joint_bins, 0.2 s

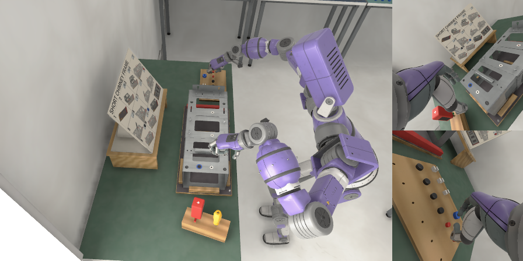R joints 114 80 -115 60 144 -26 -82, 515 -630 38, 21 -31 -93, 92 40 7, 10, tips 18 29 107, 18 65 108, 6 43 75, -10 40 66. L joints 136 59 -79 121 84 -81 47, 479 163 316, 2 0 -100, -96 29 -2, 60, tips 15 -9 124, 24 -84 125, 6 -84 125, -10 -40 66. Torso joints 403. Base. Camera 580 769 1211, 1 -62 -78, -100 -5 3

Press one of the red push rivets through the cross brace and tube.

97 122 153 115 143 130 112 28 128 128 128 128 128 128 128 128 128 128 128 128 127 128 127 128 127 129 128 160 128 128 128 128 128 128 128 128 128 128 128 128 129 128 128 128
